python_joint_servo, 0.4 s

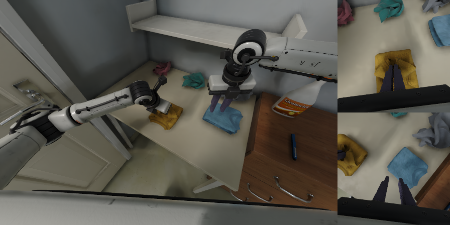R joints 99 41 -96 106 -92 88 -117, 472 -188 937, 12 -7 -99, 2 -100 7, 32. L joints 58 29 -70 106 43 -75 41, 532 41 847, 47 -25 -85, -48 -88 0, 4. Torso joints 345. Base. Head 3 52. Camera 145 4 1307, 62 3 -78, 5 -100 0
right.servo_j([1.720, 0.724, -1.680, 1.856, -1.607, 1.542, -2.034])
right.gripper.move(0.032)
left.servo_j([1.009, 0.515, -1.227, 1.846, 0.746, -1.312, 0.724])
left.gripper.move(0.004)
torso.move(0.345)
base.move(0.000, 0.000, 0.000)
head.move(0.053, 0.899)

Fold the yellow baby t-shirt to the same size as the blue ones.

left.servo_j([0.956, 0.559, -1.237, 1.909, 0.652, -1.250, 0.764])
left.gripper.move(0.049)
head.move(0.054, 0.898)
